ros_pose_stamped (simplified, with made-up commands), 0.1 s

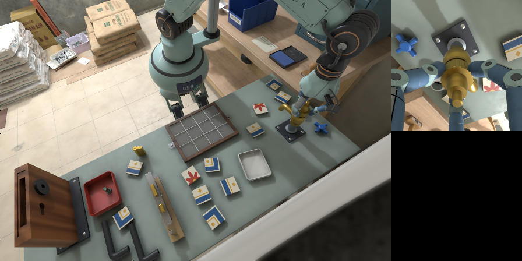R 538 215 131, 0 0 -100, -81 -59 0, 32, tips 0 -24 146, 21 12 146, -22 11 146. Base. Camera 757 -217 642, -51 15 -85, 41 91 -9
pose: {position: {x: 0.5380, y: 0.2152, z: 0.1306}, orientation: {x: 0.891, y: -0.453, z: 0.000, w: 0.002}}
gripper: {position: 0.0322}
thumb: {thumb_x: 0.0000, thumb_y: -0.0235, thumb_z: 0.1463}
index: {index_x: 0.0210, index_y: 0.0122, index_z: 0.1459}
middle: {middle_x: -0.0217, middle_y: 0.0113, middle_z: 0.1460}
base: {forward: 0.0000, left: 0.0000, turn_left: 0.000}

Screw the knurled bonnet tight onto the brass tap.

pose: {position: {x: 0.5379, y: 0.2147, z: 0.1296}, orientation: {x: 0.924, y: -0.381, z: -0.002, w: 0.002}}
gripper: {position: 0.0376}
thumb: {thumb_x: 0.0000, thumb_y: -0.0270, thumb_z: 0.1462}
index: {index_x: 0.0245, index_y: 0.0137, index_z: 0.1458}
middle: {middle_x: -0.0243, middle_y: 0.0138, middle_z: 0.1459}
base: {forward: -0.0001, left: 0.0001, turn_left: 0.000}
